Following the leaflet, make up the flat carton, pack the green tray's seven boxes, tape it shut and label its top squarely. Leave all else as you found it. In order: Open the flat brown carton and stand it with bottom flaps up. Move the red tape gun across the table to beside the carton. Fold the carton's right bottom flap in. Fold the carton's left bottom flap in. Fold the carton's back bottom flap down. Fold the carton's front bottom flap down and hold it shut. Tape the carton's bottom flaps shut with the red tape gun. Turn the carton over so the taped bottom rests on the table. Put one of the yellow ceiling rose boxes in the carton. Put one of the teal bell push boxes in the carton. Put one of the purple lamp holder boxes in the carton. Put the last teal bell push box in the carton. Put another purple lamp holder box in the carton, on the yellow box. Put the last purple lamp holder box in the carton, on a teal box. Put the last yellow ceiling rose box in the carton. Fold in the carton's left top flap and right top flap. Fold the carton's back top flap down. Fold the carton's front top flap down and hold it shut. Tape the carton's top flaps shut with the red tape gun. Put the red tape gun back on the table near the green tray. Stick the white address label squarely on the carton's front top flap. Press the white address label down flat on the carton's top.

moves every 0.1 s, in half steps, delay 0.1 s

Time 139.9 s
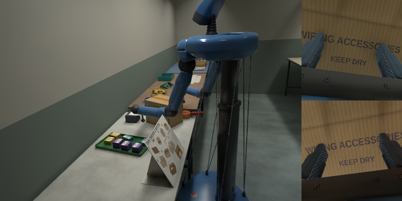C518 R539681765436531429574500433094e613646738 L498681720565530570426500568094e529650640

R483520483480500517500 L513522513520498483500
R484514485489500511500 L514514514513498490500
R489506486496500504500 L516504513506498494500
R494490489499500501500 L510490507501500499500
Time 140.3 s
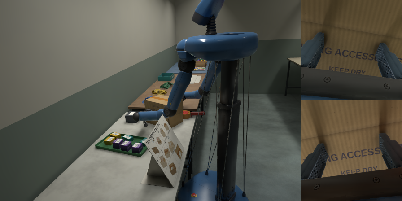C518 R536685762434518427574500433094e610644740 L501684723566517573426500567094e527649641

R496478487499498499500 L507478507
R494466489494498494500 L506466508496498496500
R494460489487498490500 L506458508491498489500
R496464487483498486500 L507462507489500483500
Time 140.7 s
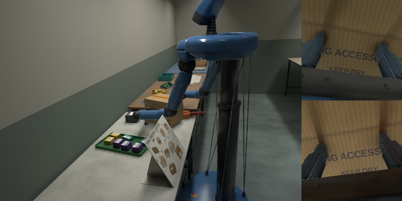C518 R536678762434516426574495433094e611645739 L501678723567516572426506567094e528650640

R497470486482498485500 L509468506487500479500
R499470484479500482500 L510470504486500477500
R501468482476500479500 L509468503481500476500
R503468480472502475500 L510466501479500470500
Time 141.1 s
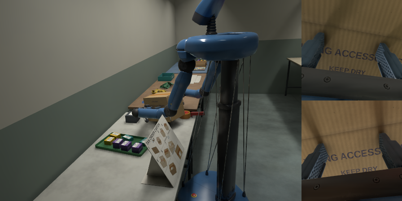C518 R536671761435513425571475434094e612646737 L501671722570512571429526566094e528650640

R504468476467502473500 L513466499476500465500
R506468475462504471500 L514468497473500462500
R507472473457506466500 L516472496467500459500
R508480472455506463500 L516480496463498455500
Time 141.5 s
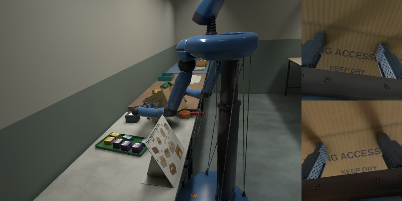C518 R538665758434506426559443443094e615648732 L503665720573506569442558557094e528650640

R510488470450508459500 L517488494462498451500
R510496470446510455500 L518498493456498448500
R511504469445510451500 L518506490452498447500
R511508469443508449500 L518510490446502447500
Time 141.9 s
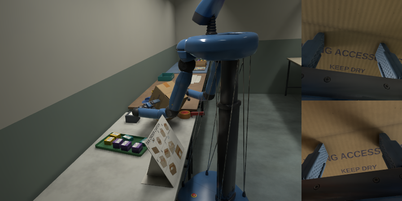C518 R541664754428501430530410468094e620652724 L505664717572499569470590532094e531651638

R511508469442506445500 L518510490443506447500
R511508469440504447500 L518510490442506445500
R511508469439504445500 L520510489440506447500
R513508470440506447500 L520510489440506447500
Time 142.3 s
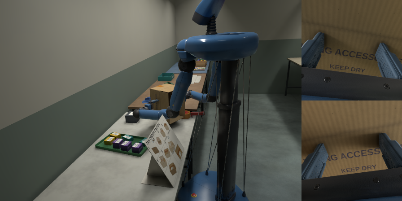C518 R545666748426501433490401511094e624654717 L506666714574499567511599489094e532651637

R511508472442508448500 L520510489440504449500
R510506473443510449500 L518506490442500454500
R510504473449512449500 L517506491440498458500
R508510474453512451500 L517514491443498464500
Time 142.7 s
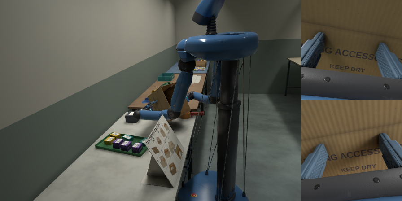C518 R549668744422503438457425550094e628655709 L509668711575502566543575449094e534652635

R507520476456512454500 L517522491448498468500
R506528480460510458500 L517530494450500471500
R504534482464508462500 L514536497455500475500
R503534483469506466500 L514538497460502478500
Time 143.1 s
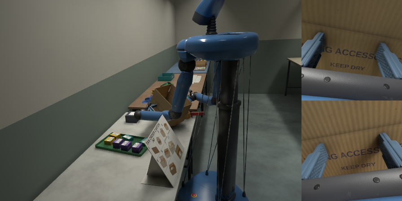C518 R551674741420510441443459571094e631656703 L510673708575509565557540428094e535653634

R501534484472506469500 L513536499463502480500
R499534487476504473500 L511534500467502485500
R496532490479502476500 L511534500473500487500
R496534493482502479500 L511536503476500487500
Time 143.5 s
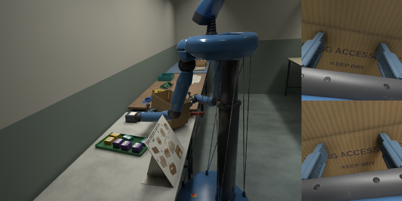C518 R552681739421514441439485578094e631656703 L510681707577514562561514422094e534652635

R494538494484502482500 L510540504479502490500
R493536496489502486500 L509538506484502493500
R493532496493500490500 L510532504487502496500
R494526494 L510526504
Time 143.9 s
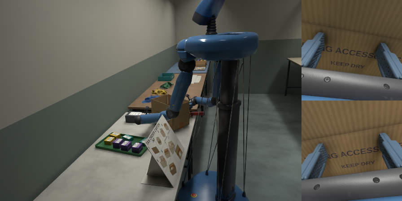C518 R552689739422517440439499579094e630656705 L510688708578516561561501421094e531651637

R494518494 L511520503
L511512503
R493502493
hold
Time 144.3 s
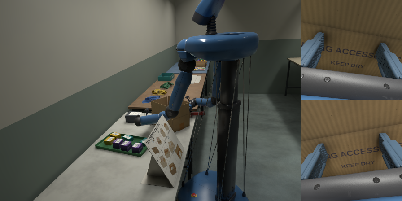C518 R552691739422517439439499579094e630656706 L510691707578516561561500421094e530651637

hold
R504498501504502493500 L500496497496502504500
R514490508510502487500 L491490489492502511500
R518474513517500480500 L483474483483500526500
R517460514522500472500 L482460482476496535500
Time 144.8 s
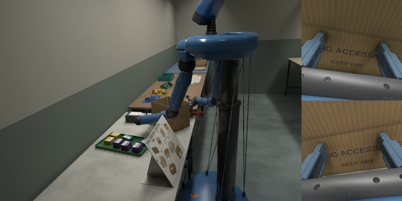C518 R554690741423525441439500579094e631656704 L509690706577524559561500421094e533652636

R517458511522500472500 L479462473473492544500
R513464510515500479500 L476474462475490551500
R507472507508500489500 L470484451478488557500
R504480504 L466492444478490557500
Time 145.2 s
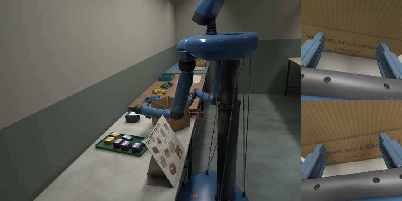C518 R557682743430546446439500579094e631656702 L504683699558560556565508424094e543655630

R504484501 L464494434478492557500
R501484501500502500500 L460492424478492557500
R501482501 L456488411476492555500
R500482500 L453482400473494552500
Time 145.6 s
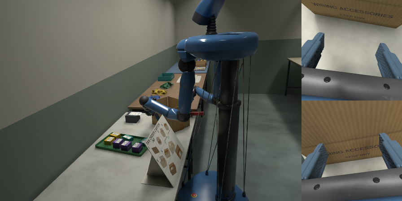C518 R558678744430547447440500580094e632656702 L495681683522586546563524426094e553656625

R499482499500500503500 L451478390471496547500
R499480499 L450474383469498543500
R499480499 L450472377469500540500
R497480500500502500500 L454468373469500534500
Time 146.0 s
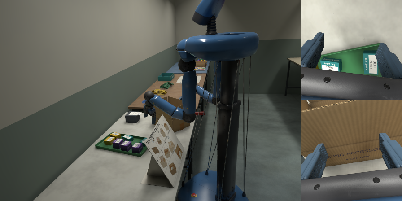C518 R558674743429547447440499580094e632656702 L485676659488596527556529423094e561656622

R499482499 L458464372469500528500
R499482499 L461462372469500523500
R499482499499500501500 L464460371469500520476
R499482499 L470458371469500517500
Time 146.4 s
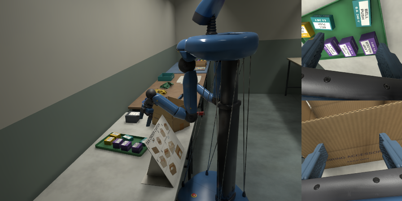C518 R557670743428546448441499580094e631656702 L476667631468595506551522417094e561656623

R500484500 L474456373472498514500
R500484500501502501500 L477454373472498511500
R500482500 L482450373472500509500
R499482499 L487448371472500509500
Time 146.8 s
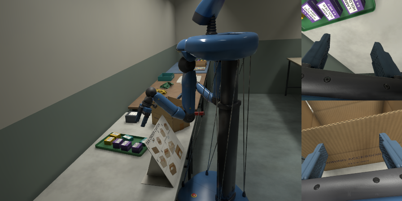C518 R557666743428546449441499581094e631656702 L471657603458590486550510414070e554656623

R499484499 L491446373473498507500
R500484500 L494444376475498506500
R500484500 L495442377473500504500
R500484500 L498438377473500504500
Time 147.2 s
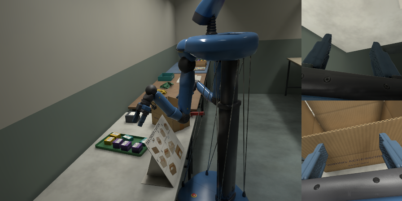C518 R557662743428546449441498581094e631656703 L469645576454583469551496414070e544655617

R501484499500502500500 L502436378472500503500
R501484499 L505434378472500503500
R500484500500500503500 L504432380473500502500
R500484500500500503500 L505428381473500502500
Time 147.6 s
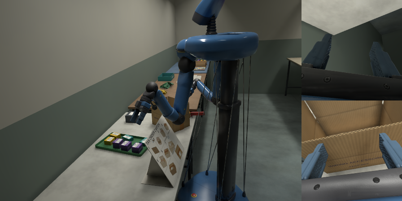C518 R557659743427546449442498582094e631656703 L470631549452574453552480417070e534651605

R499484499 L505428384473500502500
R499484499 L505430390475502500500
R500484500500502500500 L505432398475502500500
R500486500 L507434402475500500500
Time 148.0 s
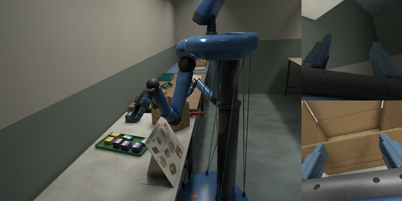C518 R557656743426545449442498582094e631656704 L472616525451563440551465422070e528645591

R500488500 L507438405476500499500
R500488500 L507438408477502500500
R500490500 L505452429483502500500
L503478466492500500500
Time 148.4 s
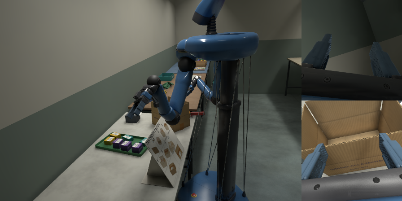C518 R557653743426545450443498582094e630656704 L473602505451552430551452429070e526639580

hold
hold
hold
hold
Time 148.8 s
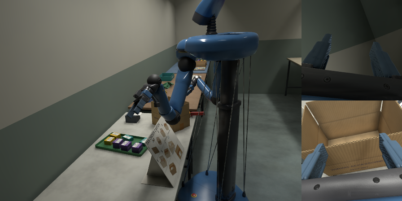C518 R557653743426545450443498582094e630656704 L473601503451551429551450430070e526639580

R501498499 L500498500
R501488499e501490499 L500490500e500490500
R500474500e501474499 L500474500e500474500
R500460500e500462500 L500458500e499460499
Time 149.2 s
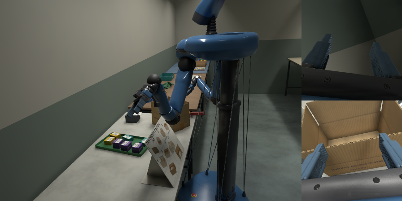C518 R557651743426545450443498582094e630653704 L473599503451551429551450430070e526636579

R500450500e499458501 L500450500e497454494
R500448500e500458503 L500450500e497454494
R500456500e500458500 L500456500e499458499
R500464500e501458496 L500464500e503462503
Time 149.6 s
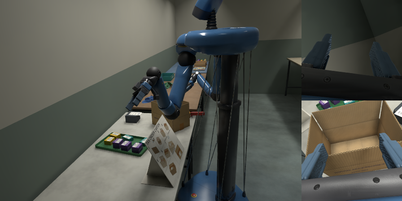C518 R557640743426545450443498582094e630644705 L473589503451551429551450430070e526626578

R500476500e503464494 L500478500e506472508
L500492500
hold
hold
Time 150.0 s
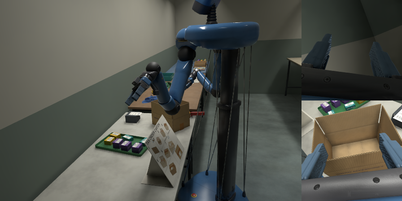C518 R557636743426545450443498582094e630639704 L473585503451551429551450430070e526622580

hold
hold
B500500497
B501500488
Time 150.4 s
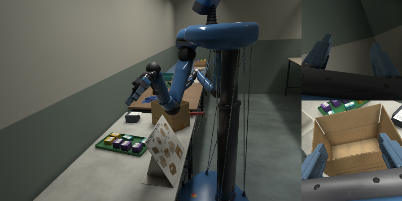C518 R557636743426545450443498582094e631639704 L473585503451551429551450430070e526622580

R501500501 B501500474
B502499460
B503499449
B503498440
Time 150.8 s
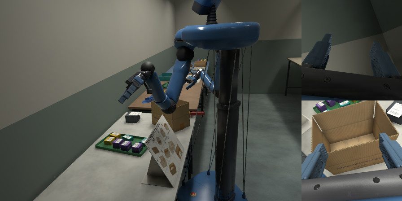C518 R568636749421545459453498588094e636639702 L457585519443551435542450424070e519622590

B503498432
B503498428
B504499427
B503499430
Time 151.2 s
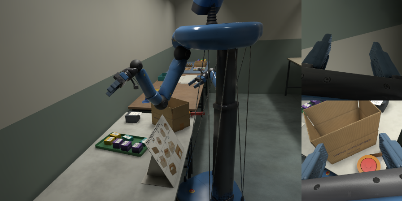C518 R590636757414545477473498596094e647639697 L433585557431551449525450417070e508622612

B503499435
B503499444
B502499453
B501499465
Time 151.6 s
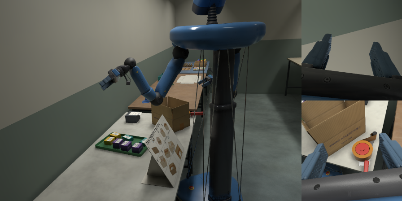C518 R609636760411545492490498599094e654639690 L419585591423551461510450414070e503622632

B501499479
hold
hold
hold
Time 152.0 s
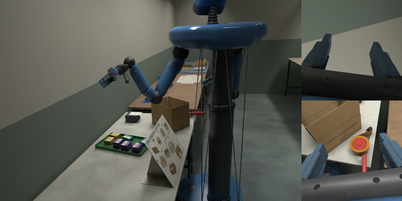C518 R613636760411545496494498600094e656639689 L417585598421551464507450414070e502622636

hold
hold
hold
L499546530504506490500
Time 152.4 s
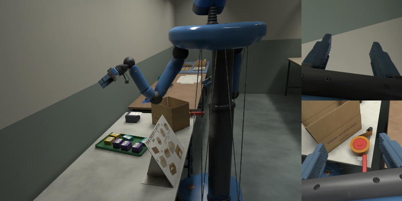C518 R613636760411545495494498600094e656639689 L417585598421551464507450414070e502622636

L496594558508512477500
L496612569510514473500
L499610569510514473500
L500608568510514473500
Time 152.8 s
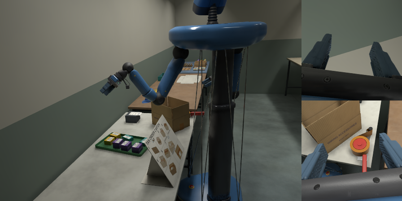C518 R613636760411545496494498600094e656639689 L416607612429566476490456411070e508628643

L500608568510514473500
L503608568510514473500
L505606569510514473500
L505604569508514474500
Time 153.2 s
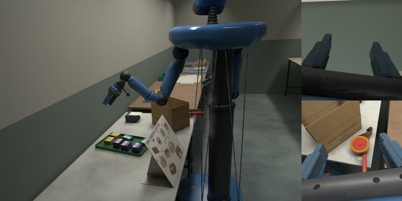C518 R613636760411545496494498600094e656639689 L417631627443581487473467410070e513631649

L506606571508514474500
L507606569508514474500
L510604569508514474500
L510602569508514474500
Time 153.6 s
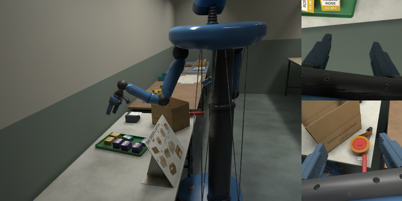C518 R613636760411545496494498600094e656639689 L419655642459591498458479412070e516632653

L512600571508514474500
L513600569508514474500
L514596565508514477500
L514588562507512479500
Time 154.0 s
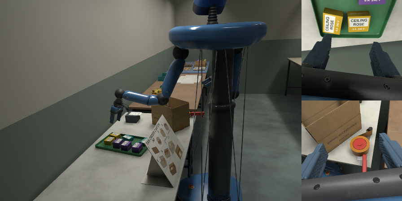C518 R613636760411545496494498600094e656639689 L421677657477597507446493416070e514632656

L513576555506510483500
L507544532504506490500
hold
L501498499500500500500
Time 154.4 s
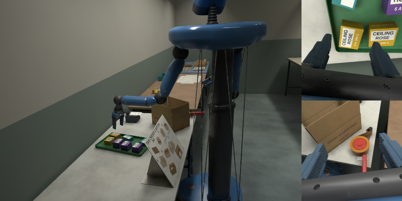C518 R613636760411545495494498600094e656639689 L423688665486598510441500419070e511630658

hold
L499504501500500500497
L480524514500500500497
L461544526
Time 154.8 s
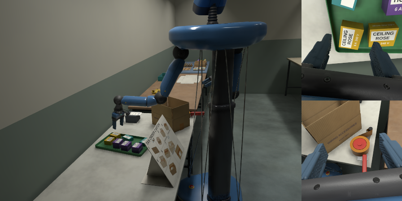C518 R613636760411545496494498600094e656639689 L422690666486599510442500419070e509630659

L459550527
L468548521
L480544511
L493542504
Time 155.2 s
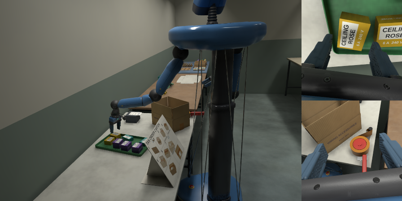C518 R613636760411545495494498600094e656639689 L414701671487599510442500419067e500624661

L499542501
L500538500
L500524500
L500508500
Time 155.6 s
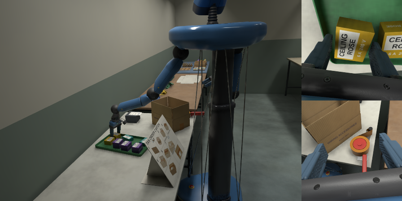C518 R613636760411545496494498600094e656639689 L414709671486599510441500419067e497622661

L500500500500498500500
L503498500500498500487
hold
L500500500
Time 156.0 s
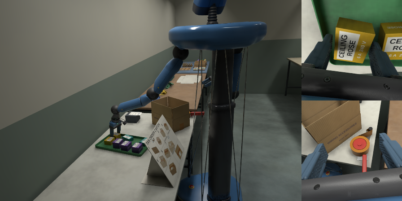C518 R613636760411545496494498600094e656639689 L415709671486599510442500418059e497622661

hold
hold
hold
L501462501
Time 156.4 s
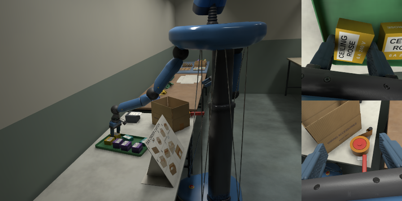C518 R613636760411545496494498600094e656639689 L414709671486599510442500418056e497622661

L506424503
L520412514501502501500
L540420531
L562430551503504503500
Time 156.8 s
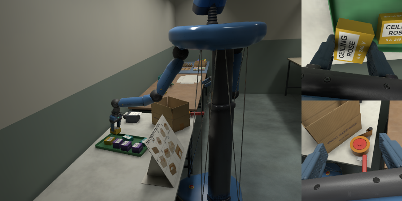C518 R613636760411545496494498600094e656639689 L419692674485598511442500419056e507628661

L578438563504506504500
L588440567506506503500
L591438567506504503500
L589438566504504504500
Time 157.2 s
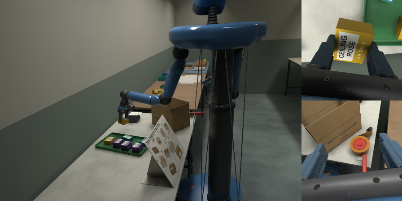C518 R613636760411545495494498600094e656639689 L437678688482597514438501421056e524635664

L589436563506506506500
L588434562507506504500
L589432560507506504500
L589434560509508506500
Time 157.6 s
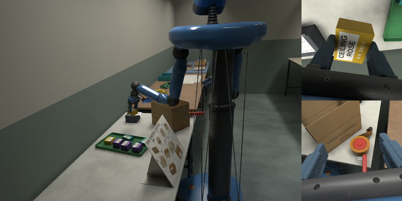C518 R613636760411545495494498600094e656639689 L456664702479596519435501424056e537638663

L592436560509508506500
L596440559510508504500
L599444559510508504500
L602452559510510504500
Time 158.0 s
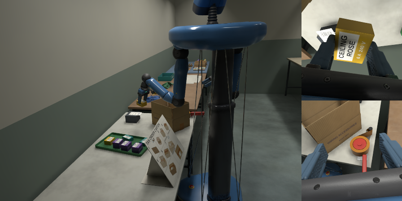C518 R613636760411545495494498600094e656639689 L477651714476593527431503428056e547639661

L604464560509512503500
L606478560509512503500
L608490559509514503500
L602502553506516503500
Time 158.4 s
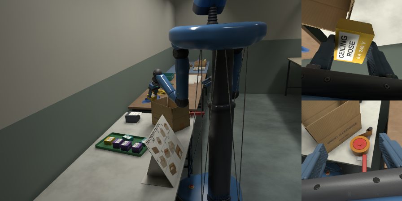C518 R613636760411545495494498600094e656639689 L500646727476591534425504435056e553640655

L589512543504514501500
L554510525503508500500
hold
L501500501
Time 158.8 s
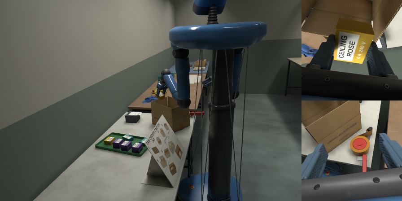C518 R613636760411545495494498600094e656639689 L512647733477590537420504440056e554639651

hold
L500502500499502499500
L501510501490500493500
L500518503482498490500
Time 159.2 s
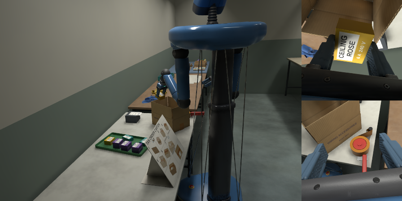C518 R613636760411545496494498600094e656639689 L512648733479592534420504440056e553639653

L499528501483500492500
L497540500487500493500
L497568500482500490500
L497596503476500487500
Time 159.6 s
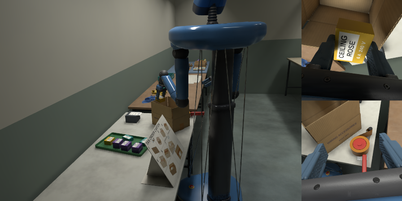C518 R613636760411545496494498600094e656639689 L512659733486597521421502439056e551640657

L497612506483500492500
L497618506
L497618503
L497616503
